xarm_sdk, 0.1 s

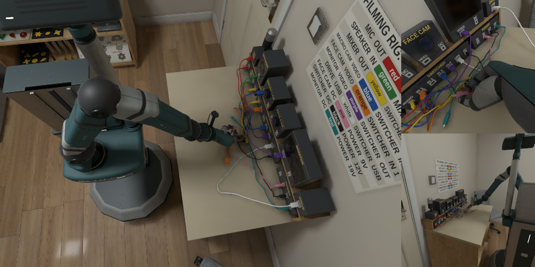R 29 590 82, -60 59 -55, 80 50 -33, 0, tips 16 36 124, 17 58 125, 7 45 63. Base. Camera 389 353 996, -37 10 -92, 17 99 4
arm.set_servo_cartesian([29.2, 590.1, 81.7, -148.8, -50.3, 97.2])
arm.set_gripper_position(1)
arm.move_thumb(15.7, 36.2, 124.0)
arm.move_index(16.5, 57.8, 125.3)
arm.move_middle(6.8, 44.9, 62.9)
base.move(0.0, 0.0, 0.0)

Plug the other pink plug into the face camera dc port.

arm.set_servo_cartesian([32.9, 594.3, 83.2, -146.6, -49.4, 94.0])
arm.set_gripper_position(0)
arm.move_thumb(16.5, 46.2, 121.0)
arm.move_index(17.9, 47.4, 122.0)
arm.move_middle(6.7, 44.9, 62.8)
base.move(0.2, 0.0, 0.0)
